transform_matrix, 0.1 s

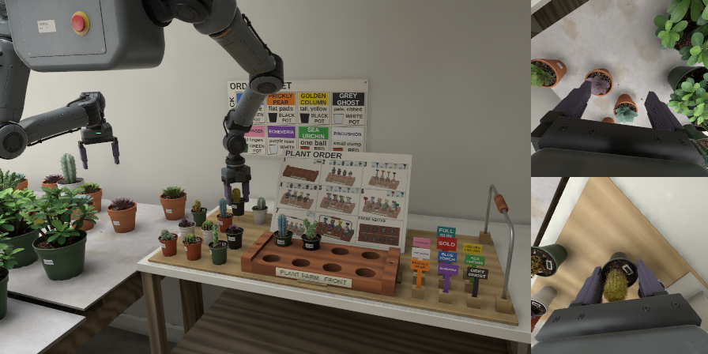R 471 -118 86, 1 0 -100, 78 -63 0, 57. L 291 313 242, 0 0 -100, -82 58 0, 94. Base. Camera -794 -740 567, 89 36 -27, 37 -93 -3
right matrix: 0.630 0.777 0.005 0.471 0.777 -0.630 0.002 -0.118 0.005 0.003 -1.000 0.086; gripper: 0.057
left matrix: -0.577 -0.817 0.001 0.291 -0.817 0.577 -0.004 0.313 0.002 -0.003 -1.000 0.242; gripper: 0.094
base: 0.000 0.000 0.000

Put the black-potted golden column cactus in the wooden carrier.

right matrix: 0.630 0.777 0.005 0.472 0.777 -0.630 0.001 -0.118 0.004 0.003 -1.000 0.127; gripper: 0.052
left matrix: -0.577 -0.817 0.001 0.291 -0.817 0.577 -0.003 0.313 0.002 -0.003 -1.000 0.242
